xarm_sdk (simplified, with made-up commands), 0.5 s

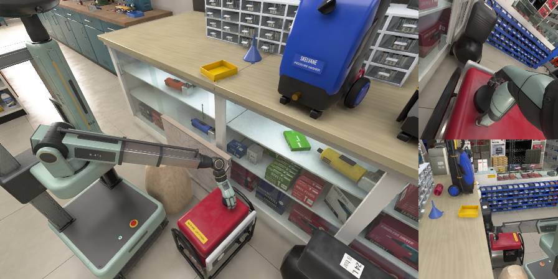R 633 416 391, 0 0 -100, 87 -49 0, 80, tips 15 -1 124, 21 94 126, 4 94 125, -12 95 122. Camera 948 -162 1437, -44 60 -67, 83 56 -4
arm.set_servo_cartesian([632.7, 415.9, 390.8, 179.9, 0.1, 60.7])
arm.set_gripper_position(707)
arm.move_thumb(15.1, -0.7, 124.2)
arm.move_index(21.0, 94.2, 125.6)
arm.move_middle(4.1, 94.0, 125.3)
arm.move_ring(-12.4, 94.8, 121.6)

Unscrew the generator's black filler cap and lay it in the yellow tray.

arm.set_servo_cartesian([634.3, 415.1, 388.0, 179.9, 0.0, 60.7])
arm.set_gripper_position(570)
arm.move_thumb(15.2, 8.6, 124.2)
arm.move_index(21.0, 87.8, 125.6)
arm.move_middle(4.1, 85.9, 125.3)
arm.move_ring(-12.4, 86.5, 121.6)
